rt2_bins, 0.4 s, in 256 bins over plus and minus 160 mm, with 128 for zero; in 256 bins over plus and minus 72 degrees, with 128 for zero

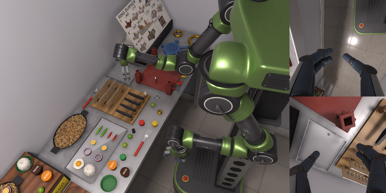R 612 -187 941, 0 1 -100, -40 92 1, 94, tips 0 -56 146, 12 55 147, -12 55 147. L 228 232 831, 36 -2 -93, -92 15 -35, 26, tips 0 22 145, 12 -21 146, -12 -21 146. Base. Camera 114 696 2011, 25 -54 -80, -95 -30 -9

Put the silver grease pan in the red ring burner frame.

0 161 97 96 128 129 85 65 128 128 128 128 128 128 128 128 128 128 128 128 128 128 128 202 128 128 128 128 128 128 128 128 128 128 128 128
